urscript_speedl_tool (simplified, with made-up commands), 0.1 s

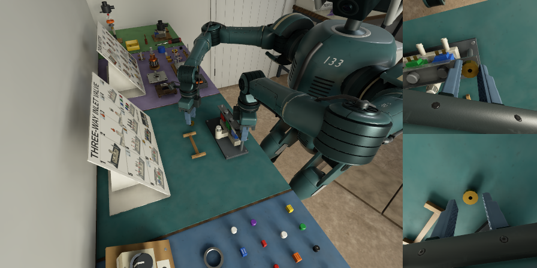R -62 578 666, 0 100 0, 35 0 94, 40. L 136 520 507, 0 100 0, -10 0 -99, 25. Base. Camera 617, -2 71 70, 100 3 0

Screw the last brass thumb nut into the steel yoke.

right: speedl(in_tool([0.000, 0.000, 0.000, 0.00, 0.00, 0.00]), a=5)
right: rq_move(161)
left: speedl(in_tool([0.000, 0.000, 0.000, 0.00, 0.00, 2.04]), a=5)
left: rq_move(216)
set_base([0.000, 0.000, 0.00])
